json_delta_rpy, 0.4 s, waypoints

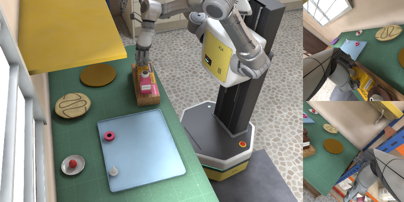R 407 -419 1064, 0 0 -100, 100 0 0, 104, tips 9 -10 133, 25 112 135, 7 113 135, -11 113 131. L 520 -55 994, -1 1 -100, -63 -77 0, 40, tips 14 -23 134, 25 -79 136, 6 -79 135, -11 -74 131. Base. Camera 960 938 1815, -31 -63 -71, -90 44 0

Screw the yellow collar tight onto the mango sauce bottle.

{"right": {"position": {"x": -0.1, "y": 0.4, "z": 0.0}, "rotation": {"roll": -0.1, "pitch": 0.0, "yaw": 0.0}}, "left": {"position": {"x": 0.0, "y": 0.8, "z": 0.3}, "rotation": {"roll": -0.6, "pitch": -0.2, "yaw": -52.1}, "grip": 0.36, "thumb": {"thumb_x": -0.1, "thumb_y": -1.7, "thumb_z": 0.1}, "index": {"index_x": -0.1, "index_y": 2.2, "index_z": -0.3}, "middle": {"middle_x": 0.0, "middle_y": 1.1, "middle_z": 0.0}, "ring": {"ring_x": 0.0, "ring_y": 0.1, "ring_z": 0.0}}, "base": {"forward": -0.1, "left": 0.2, "turn_left": 0.0}}
